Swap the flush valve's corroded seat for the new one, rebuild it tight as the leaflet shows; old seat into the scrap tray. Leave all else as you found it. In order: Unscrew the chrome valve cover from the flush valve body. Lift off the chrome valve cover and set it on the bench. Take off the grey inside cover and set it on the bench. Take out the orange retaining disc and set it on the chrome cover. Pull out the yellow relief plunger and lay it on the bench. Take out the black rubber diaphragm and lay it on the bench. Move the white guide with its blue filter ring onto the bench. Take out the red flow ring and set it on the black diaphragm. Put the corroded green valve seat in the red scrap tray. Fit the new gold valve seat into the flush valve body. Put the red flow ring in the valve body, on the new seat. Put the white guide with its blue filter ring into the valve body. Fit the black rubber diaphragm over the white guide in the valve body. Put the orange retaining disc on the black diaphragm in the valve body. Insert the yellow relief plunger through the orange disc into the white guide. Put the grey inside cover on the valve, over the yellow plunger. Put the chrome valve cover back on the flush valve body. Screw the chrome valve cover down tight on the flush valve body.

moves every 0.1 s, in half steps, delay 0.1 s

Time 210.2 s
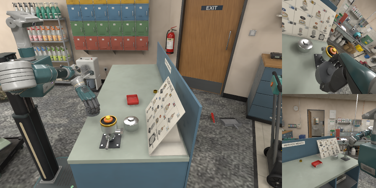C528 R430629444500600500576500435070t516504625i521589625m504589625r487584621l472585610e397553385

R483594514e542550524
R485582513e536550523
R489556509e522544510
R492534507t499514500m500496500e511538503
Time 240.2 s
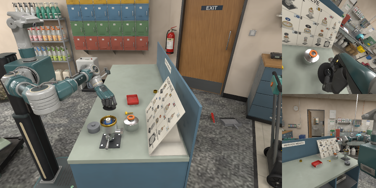C528 R454631451500600501576501435018t517523607i517568608m506544565r490542558l479541552e406578389

R497604523e513550518
R496598521e512548516
R497586518502500499500e508542514
R496568514
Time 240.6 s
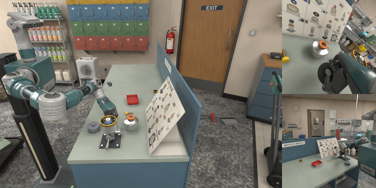C528 R453652454500600501576501435018t517523607i517568608m506544565r490542558l479541552e409588393

R496544509
R497522506
hold
R498500501
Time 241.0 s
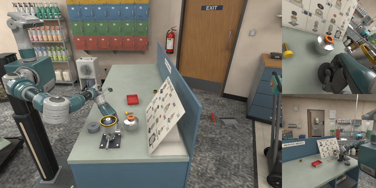C528 R453659456500600501576501435018t517523607i517568608m506544565r490542558l479541552e410592395

hold
hold
R498504501503500498500
R498510501507500496500
R497518499510500494500
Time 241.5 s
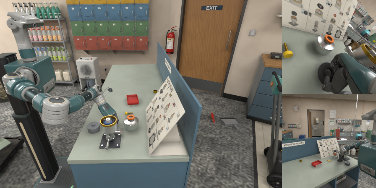C528 R453660455502600503576501435018t517523607i517568608m506544565r490542558l479541552e409593393

R498522501514500492500
R498518501512500493500t498502498i501495498r500501500
R498512501509500495500t499501499i501496499
R497506502505498497500i500499500r500500499
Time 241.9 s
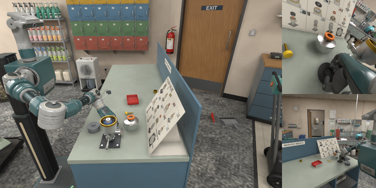C528 R453664455506599512576503435018t516523607i517568608m506544565r490542558l479541552e406596390

Rt501499500i500501500r500499500
Rt501498500
Rt500497500i499503500
Ri499503500
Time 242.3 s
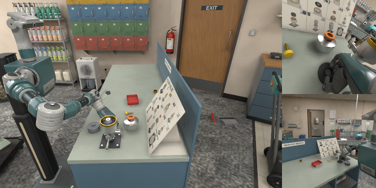C528 R453664455507599513577503436021t517521607i517570608m506544565r490541558l479541552e405596389

Rt499496500i499506500m500500501r500500501l500500501
Rt500498500m500499505r500498503l500499504
Rt500499500m500500506r500499506l500499503
R498492501m500500506l500500503
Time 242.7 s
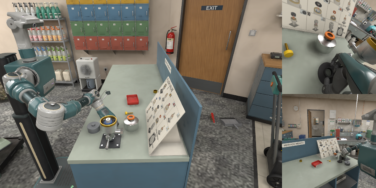C528 R453664455507599513577503436027t517518607i516576608m506544569r490540561l478540555e405596389

R498484501m500500505l500500502
R498472501r500500502
R498466501r500500502l500500502
R499470503
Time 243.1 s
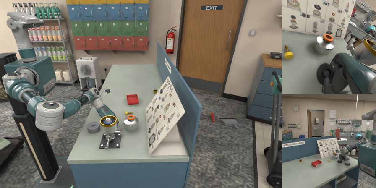C528 R453659455507599513577503436026t517518607i516576608m506544574r490540565l478540558e405594388

R499480503e502484499
R499490503l501499501
hold
R497498502
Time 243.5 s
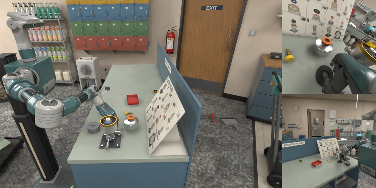C528 R453656455507599513577503436026t517518607i516576608m506544574r490540566l479539559e406592388

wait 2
Rt500498503i499503505
Rt502491513i498512514
Rt502481517i499523516
Rt497475512i501524509
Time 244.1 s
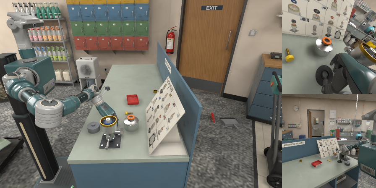C528 R453656455507599513577503436044t518509620i514591623m506544574r490540566l479539559e406592388

Rt498480504
Rt498489499i501505499
Rt499495499
hold
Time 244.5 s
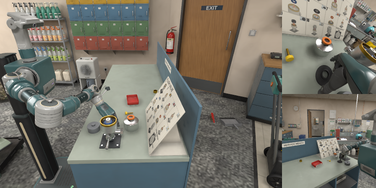C528 R453656455507599513577503436070t516489623i516604624m506544574r490540566l479539559e406592388

hold
R498488501t500503501i500497501
R498476501498500501500t500508502i499492501e500484500
R498454501496500500500t500513501i499488500e503470501
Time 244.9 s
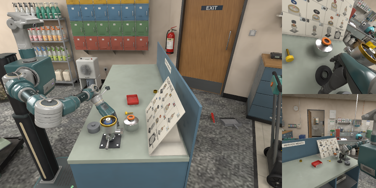C528 R453654455506599512577503436066t515491624i515599626m506544574r490540566l479539559e406590388

R499432503496500500500t500512501i500489500e504464502
R499414503495500503500t500510500i500490500e504460502
R500402500495500503500t500510500i500488500e503452501
R499400491495500503500t500510500i500489500
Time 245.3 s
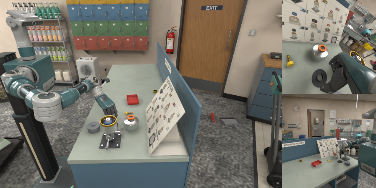C528 R453637455505599509577502436043t515505625i515584626m506544574r490540566l479539559e406581389

R500406477492500502500t500510500i500490500
R504422451490500503500t500509500i500495500
R506444430493500504500t500509500i500494500e457468458
R507468413493500504500t500504500i500498500
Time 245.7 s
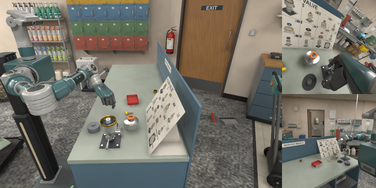C528 R454620445502600504577501436027t515517625i515574626m506544574r490540566l479539559e401573383

R508486405493502504500t500505499i501489498m500500499
R510496413495502503500t500501500i500498500m500500501
R507500429496500500500t500504499i500496499m500500501
R503500450496500500500t501512498i501491498m500500498r500500498l500500498
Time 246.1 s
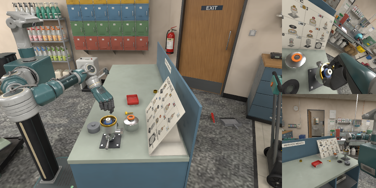C528 R456618426500600501576501435020t515521624i515569625m506544574r490540566l479539559e390574373

R501498469t500502500i500502500m499500500r500500501l500500501
R500498488r500500501l500500501
Rm500500501
hold
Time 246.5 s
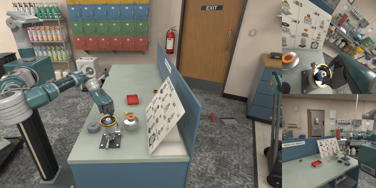C528 R456618421500600500576500435018t515524624i516570625m506544574r490540566l479539560e387574371

hold
R497508502
R497518502
R497526502e495502496
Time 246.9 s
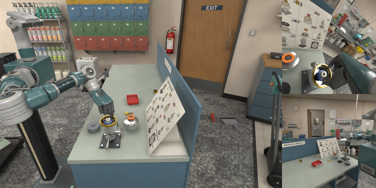C528 R456620421500600500576500435019t515523624i516571625m506544574r490540566l479539560e387575371

R498528504e499504498
R498526504
R497524502
hold
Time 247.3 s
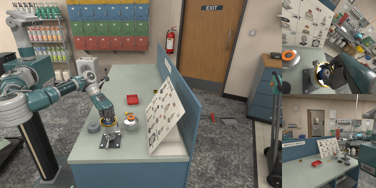C528 R456626422500600500576500435019t515523624i516571625m506544574r490540566l479539560e387576371

R497502502
hold
Rt500506500i500496500
hold
hold
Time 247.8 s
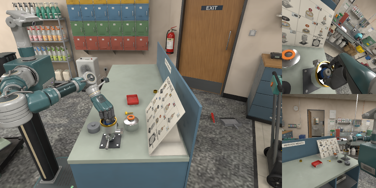C528 R456627422500600500576500435015t515526624i516569625m506543574r490540566l479539560e387576371

Rt500504500i500496500
Rt500504500
Rt500502500i500496500
Rt500503499i500497499r500500499
Rt501507498i501493498m500500498r500500498l500500498
